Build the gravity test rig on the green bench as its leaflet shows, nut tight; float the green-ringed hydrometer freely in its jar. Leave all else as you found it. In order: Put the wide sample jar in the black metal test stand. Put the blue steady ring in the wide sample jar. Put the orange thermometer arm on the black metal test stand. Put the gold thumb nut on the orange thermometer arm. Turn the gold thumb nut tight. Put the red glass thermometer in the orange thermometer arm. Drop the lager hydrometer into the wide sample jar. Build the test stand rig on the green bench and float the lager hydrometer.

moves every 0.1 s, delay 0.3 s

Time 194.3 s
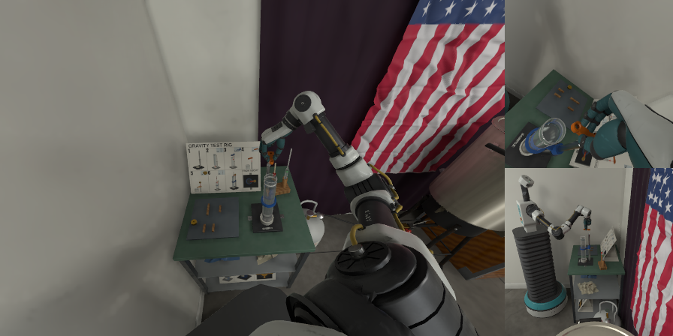C542 R518603376500600500400500494009t516534624i523558625m506556625r490543556l478542551e577589319 E467542

hold
hold
R499499498501499500500
R499499498501497501500
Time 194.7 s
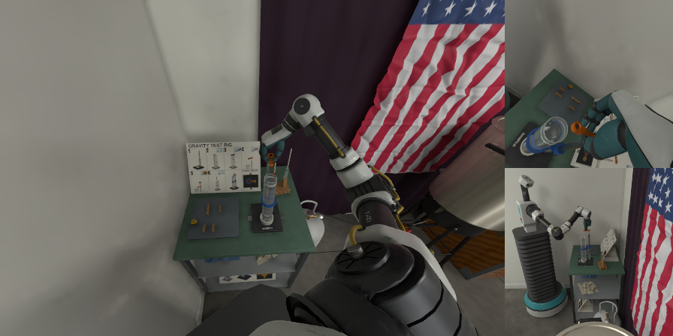C542 R518603377500600500400500494009t516533624i523558625m507556625r490543556l478542551e578589319 E467542

R499499498501495501500
R498499498500494501500
R498499498500495501500
R498499498500496501500
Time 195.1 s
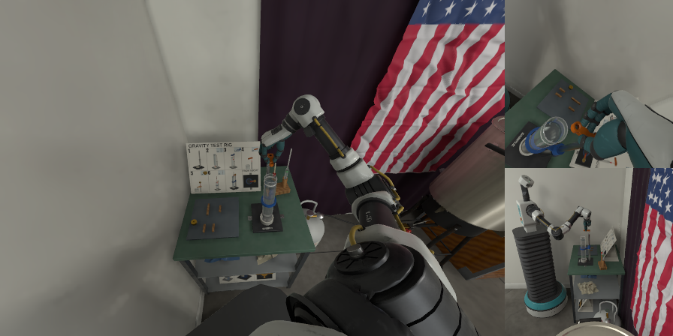C542 R518604376499600501400499491009t515533624i523558625m507556625r490543556l478542551e578589319 E467542

hold
R499499499
R499500499
R499501499
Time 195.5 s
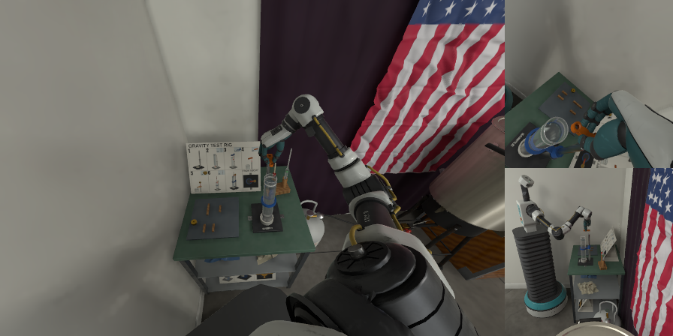C542 R518604376498600501401498485009t515533624i523558625m507556625r490543556l478542551e576590320 E467542

R499503498
R500505499
R500508499
R500510499
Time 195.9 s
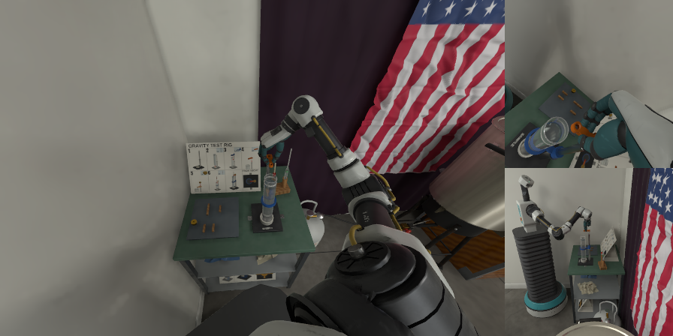C542 R517605376498600501401498485009t515533624i523558625m507556625r490543556l478542551e576591319 E467542

R499510498
R499507499
R499503500
hold
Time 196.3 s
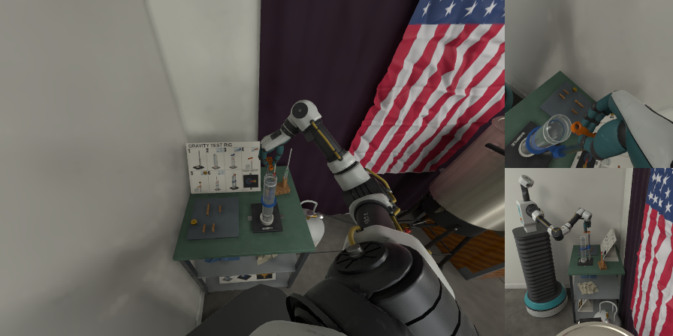C542 R518609376498600501401498485009t515533624i523558625m507556625r490543556l478542551e577592318 E467542

R498499499
R498499498
R498499497
R499499497t499520493i500494498
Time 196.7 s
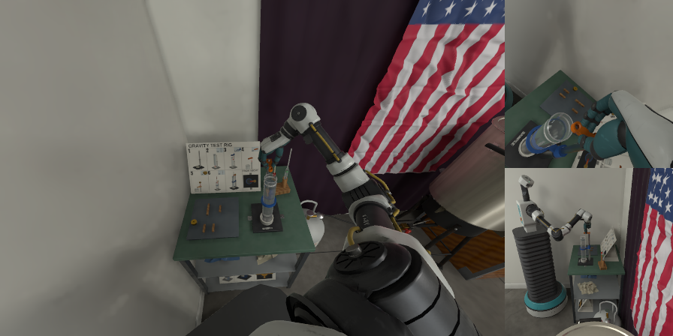C542 R517611376498600501401498485009t516533624i523558625m507556625r490543556l478542551e576593318 E467542

R500499497
R501499497
R501499498
R501499500
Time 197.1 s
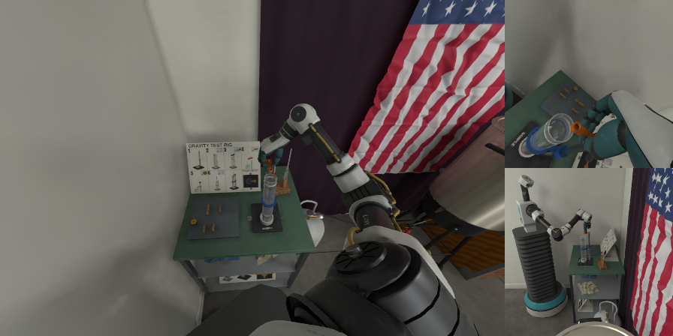C542 R517611376498600501401498485009t516533625i524558625m507556625r490543556l478542551e577593318 E467542

hold
R500499501
R499499501
R498499500
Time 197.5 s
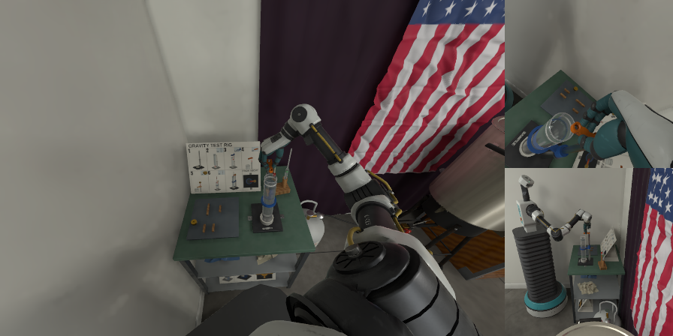C542 R518611376498600501401498485009t515533625i525558625m507556625r490543556l478542551e578592318 E467542

R498499499
R498499498
hold
hold
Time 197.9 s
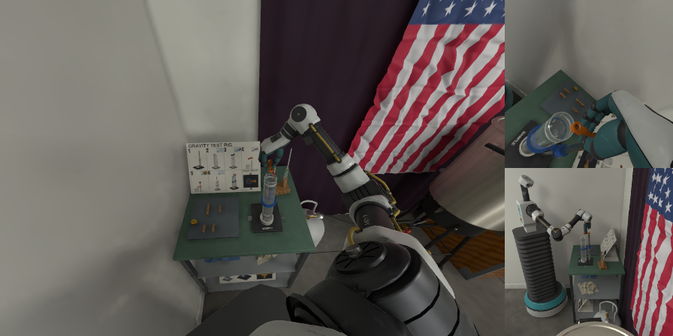C542 R518611376498600501401498485009t515533625i525558625m507556625r490543556l478542551e577593318 E467542

R499500498
R499502498
R499503499
R499503499
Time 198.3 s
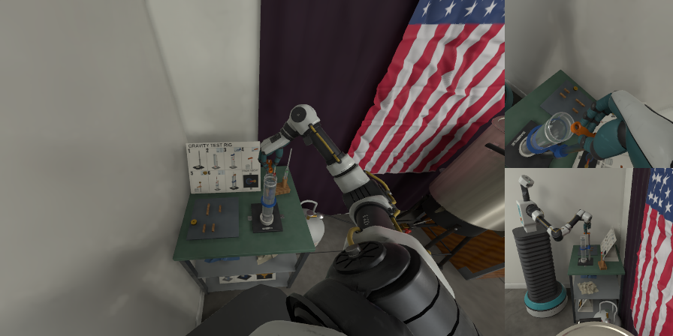C542 R518612376498600501401498485009t515533625i525558625m507556625r490543556l478542551e577593318 E467542

hold
Rt500520493i499495498
hold
hold
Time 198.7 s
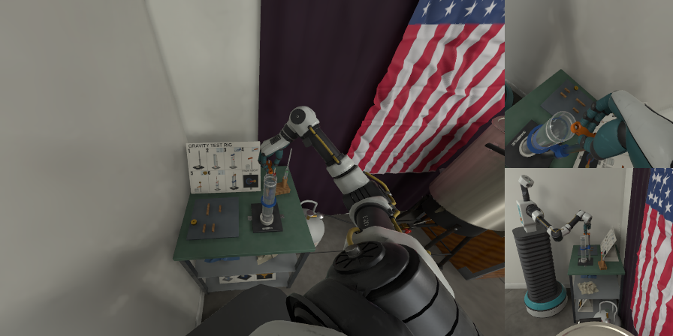C542 R518613376498600501401498485009t515533625i525558625m507556625r490543556l478542551e577593317 E467542

Rt500510497i499497499m499493497
Rt499500500i500499500m500499500
Rt500498500i500502500m500502500
Rt500496500i500504500m500504500
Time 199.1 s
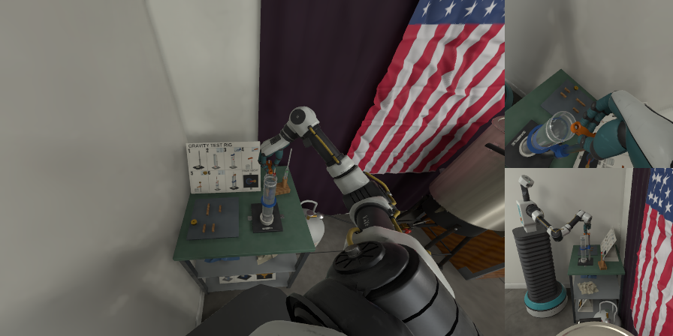C542 R518613376498600501401498485009t516533625i525558625m507556625r490543556l478542551e577593317 E467542

Rt500494500i500509500m500510500r500499502l500499501
Rt499494499m500510500r500497503l501497503
Rt499498499i499505500m500506500r500498506l501498505
Ri499501500r500499504
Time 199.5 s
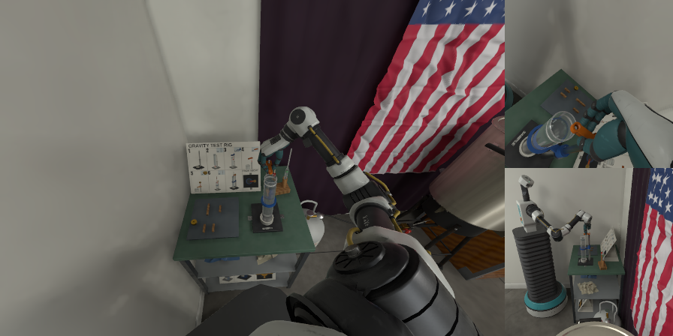C542 R518613376498600501401498485018t516528625i525562625m507561625r490543556l478541551e577594317 E467542

Rt500501500l500500502
Rm499500500r500500502l500500502
hold
Rr500500502
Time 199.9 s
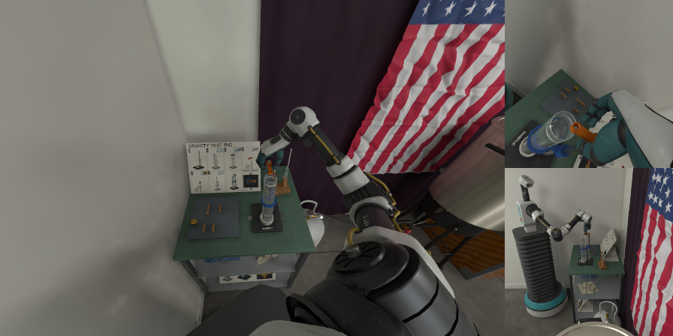C542 R518613376498600501401498485026t515526624i524567625m507567625r490541561l479539556e577594317 E467542

Rr500500502l501500502
Rr500500502
Rr500500502
R500499499r500500502l500500501
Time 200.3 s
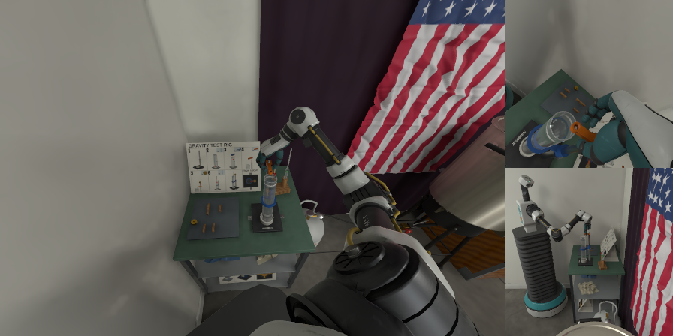C542 R518613376498600501401498485026t515526624i524567625m506567625r490541564l479539558e577594317 E467542

hold
R500498498
R500498498
hold
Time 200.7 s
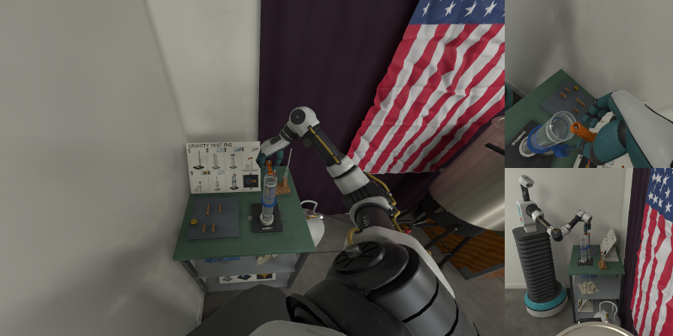C542 R518614376498600501401498485026t515526624i524567625m506567625r490541566l479539559e577593317 E467542

hold
R499492499t500492500i500509500m500509500
R498484499
R491475498i500507500
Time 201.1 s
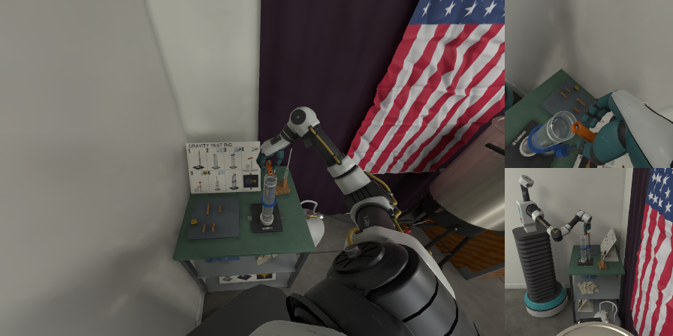C542 R518613376498600501401498485026t515526624i524567625m506567625r490541566l479539559e577593317 E467542

R482474497
R467490495500501500500
R455510495500502501500
R449524495499503501500
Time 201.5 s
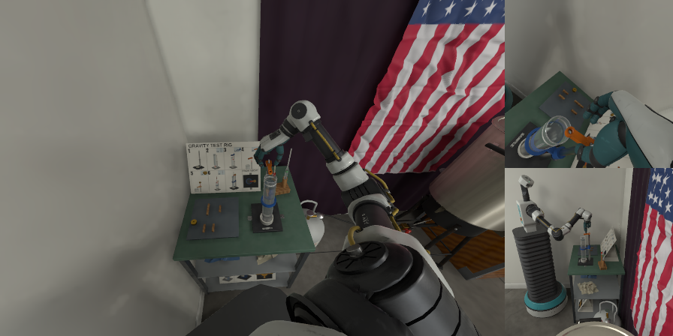C542 R514606376498600501401498485042t515519624i524575625m506576625r490541566l479539559e573593320 E467542

R450530496499504501500
R454533496500504501500
R457535496500504500500
R458537496500504500500
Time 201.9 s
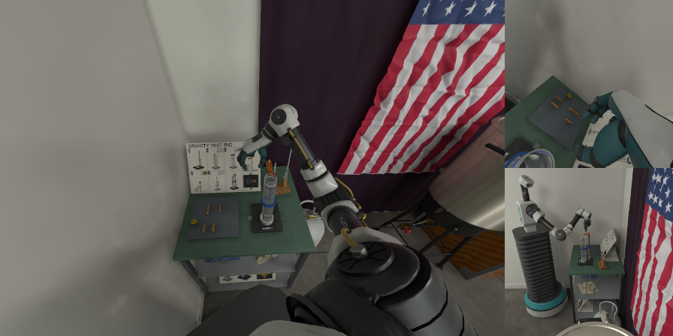C542 R496614374496600500401496489042t515518624i524575625m506576625r490541566l479539559e553606320 E467542

R459538496500504500500
R459538496500504500500
R460538496500505500500
R460538495500505499500
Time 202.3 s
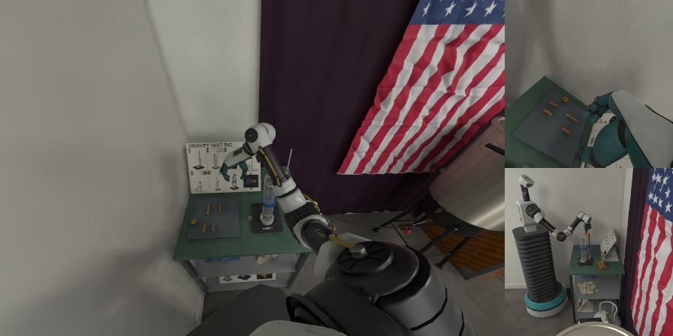C542 R476631373496600499400496496042t515518624i524575625m506576625r490541566l479539559e534616314 E467542

R461539494500505499500
R460539494500505499500
R460539493501505499500
R460538492501506499500
